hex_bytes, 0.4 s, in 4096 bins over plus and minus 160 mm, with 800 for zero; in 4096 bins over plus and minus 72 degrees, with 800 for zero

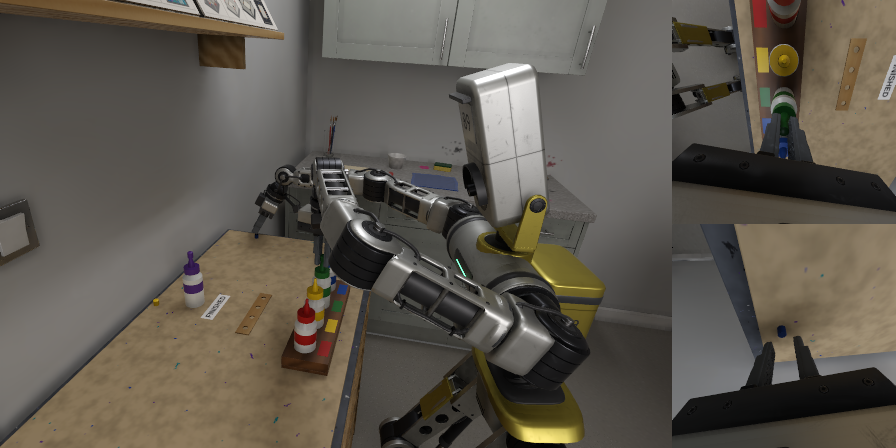R -230 550 1182, -46 89 -2, 4 0 -100, 27. L -4 439 785, 0 100 0, -92 0 39, 11. Base. Camera 1481, 2 40 91, 100 -6 0

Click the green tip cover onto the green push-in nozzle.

81E7F584E800800800C017FB806829800800800FFF800800800
